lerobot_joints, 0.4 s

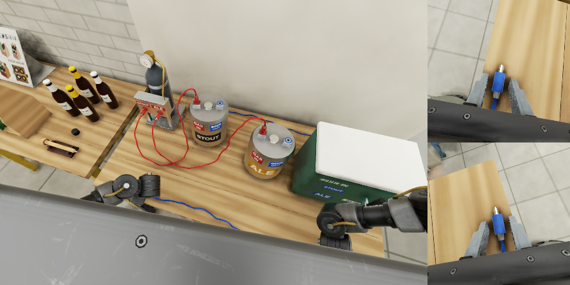R joints 46 36 -126 94 -74 -47 93, 190 -457 776, -13 -57 -81, -98 22 1, 36. L joints 0 35 -44 97 -26 -92 -26, 304 375 776, 8 53 -84, 99 -13 1, 36. Torso joints 917. Base. Camera 117 12 1599, 50 9 -86, 18 -98 0
{"right_j1.pos": 46.2, "right_j2.pos": 35.9, "right_j3.pos": -126.5, "right_j4.pos": 94.4, "right_j5.pos": -73.6, "right_j6.pos": -46.7, "right_j7.pos": 93.0, "right_grip.pos": 33, "left_j1.pos": 0.3, "left_j2.pos": 35.1, "left_j3.pos": -44.5, "left_j4.pos": 96.8, "left_j5.pos": -25.7, "left_j6.pos": -92.0, "left_j7.pos": -26.2, "left_grip.pos": 33, "t1.pos": 917.3, "forward.pos": 0.0, "left.pos": 0.0, "turn_left.pos": 0.0}

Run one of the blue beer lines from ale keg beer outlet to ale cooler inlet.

{"right_j1.pos": 46.3, "right_j2.pos": 35.8, "right_j3.pos": -126.4, "right_j4.pos": 94.3, "right_j5.pos": -73.9, "right_j6.pos": -46.5, "right_j7.pos": 93.2, "right_grip.pos": 0, "left_j1.pos": 0.4, "left_j2.pos": 35.1, "left_j3.pos": -44.6, "left_j4.pos": 96.4, "left_j5.pos": -25.7, "left_j6.pos": -91.7, "left_j7.pos": -26.2, "left_grip.pos": 0, "t1.pos": 917.2, "forward.pos": 0.0, "left.pos": 0.0, "turn_left.pos": 0.0}
